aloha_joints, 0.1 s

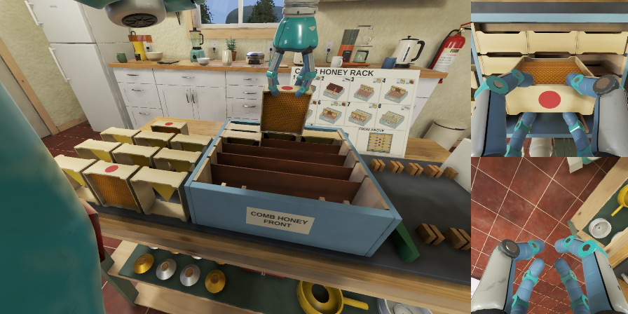R joints 53 100 -69 129 87 -68 21, 317 -424 213, 2 -2 -100, 92 38 1, 22, tips 0 -18 123, 18 0 123, 0 18 123, -18 0 123. L joints 64 53 -49 93 -106 100 37, 515 282 265, 9 6 -99, 98 -19 8, 55, tips 0 35 123, 34 0 123, 0 -34 123, -34 0 123. Torso joints 528. Base. Head 46 34. Camera 138 63 360, 58 59 -56, 72 -70 0
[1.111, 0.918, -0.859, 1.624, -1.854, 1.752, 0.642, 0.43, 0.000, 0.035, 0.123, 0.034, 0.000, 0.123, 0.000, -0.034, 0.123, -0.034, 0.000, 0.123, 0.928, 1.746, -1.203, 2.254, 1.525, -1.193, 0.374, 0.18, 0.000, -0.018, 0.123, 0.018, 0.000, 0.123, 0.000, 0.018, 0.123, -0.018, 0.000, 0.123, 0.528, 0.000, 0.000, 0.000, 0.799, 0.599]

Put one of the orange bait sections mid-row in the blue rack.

[1.116, 0.901, -0.892, 1.615, -1.863, 1.724, 0.651, 0.32, 0.000, 0.032, 0.123, 0.029, 0.000, 0.122, 0.000, -0.029, 0.122, -0.030, 0.000, 0.123, 0.929, 1.747, -1.202, 2.254, 1.526, -1.194, 0.374, 0.17, 0.000, -0.018, 0.123, 0.019, 0.000, 0.123, 0.000, 0.018, 0.123, -0.018, 0.000, 0.124, 0.527, 0.000, 0.000, 0.000, 0.797, 0.599]
